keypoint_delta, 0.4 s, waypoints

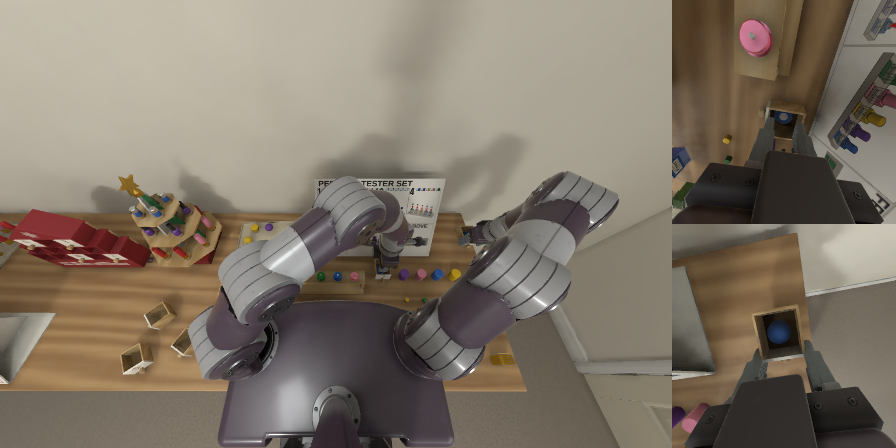R 491 727 393, 0 97 26, 100 0 1, 52. L 157 714 301, 0 100 0, 0 0 100, 28. Base. Head 0 57. Camera 787, 0 84 54, 100 0 0

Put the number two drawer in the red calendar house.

R492486470511501500491501500 L507498494503501540495501460 B500500500
